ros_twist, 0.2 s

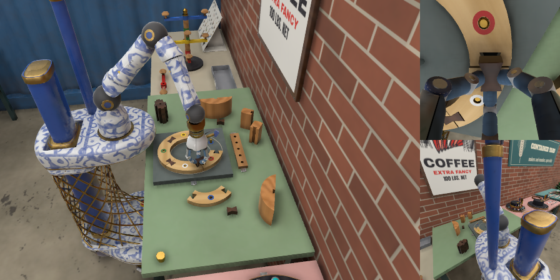R 413 -167 77, 0 0 -100, -18 -98 0, 13, tips 0 -14 146, 14 8 146, -13 7 146. Base. Camera 355 -1145 1068, 8 74 -67, 99 -13 -2

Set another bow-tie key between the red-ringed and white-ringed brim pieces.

twist: {linear: {x: -0.008, y: 0.001, z: -0.012}, angular: {x: 0.08, y: -0.21, z: 0.00}}
gripper: {position: 0.000}
thumb: {thumb_x: 0.000, thumb_y: 0.000, thumb_z: 0.000}
index: {index_x: 0.000, index_y: 0.000, index_z: 0.000}
middle: {middle_x: 0.000, middle_y: 0.000, middle_z: 0.000}
cmd_vel: {linear: {x: 0.000, y: 0.000}, angular: {z: 0.00}}
